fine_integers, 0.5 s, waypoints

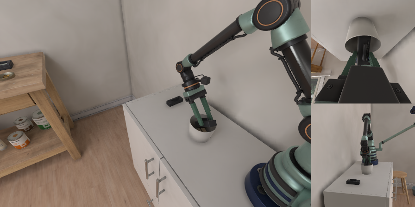R 296 29 103, -65 -6 -76, -4 -99 12, 37. Camera 53 415 518, 66 -41 -63, -52 -85 0
29638,2879,10292,28573,-1150,-10507,3730

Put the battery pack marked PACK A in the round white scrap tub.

29638,2878,9292,28593,-1164,-10511,2751
